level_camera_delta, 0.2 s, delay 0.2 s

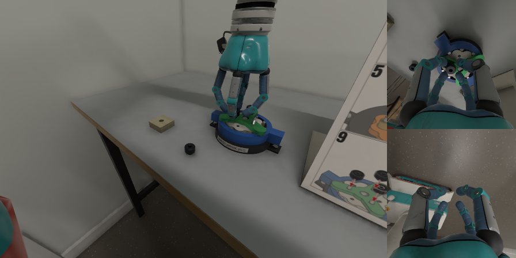R 208 564 -511, -1 100 -1, -87 -2 -49, 30, tips 0 -22 123, 21 0 123, 0 22 123, -21 0 123. L 87 129 263, 0 100 0, 47 0 88, 27, tips 0 21 124, 20 0 123, 0 -20 123, -20 0 123. Base. Head 34 34. Camera 1015, 0 57 82, 100 0 0

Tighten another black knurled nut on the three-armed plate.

R500500500t500500500i500500500m500500501r500500500 L499503499500408500501t500500500i500500500m500500500r499500500 B500500500 E500500
